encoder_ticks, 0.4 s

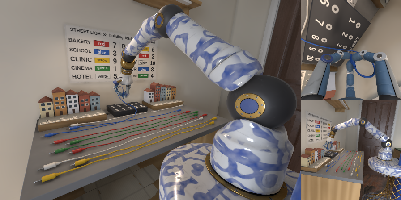R joints -5 47 -6 65 4 48 -3, 731 14 90, 34 -2 -94, 94 4 34, 8, tips 0 -11 142, 12 5 132, -12 4 132. Torso joints 493. Base. Camera -44 341 279, 80 -55 -25, -56 -83 4
1990,2587,1977,2789,2094,2590,2018,8,0,-11,142,12,5,132,-12,4,132,493,0,0,2048

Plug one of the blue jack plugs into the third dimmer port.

1986,2596,1963,2810,2126,2557,2008,0,0,-6,139,-4,-1,120,5,-1,119,493,0,0,2048
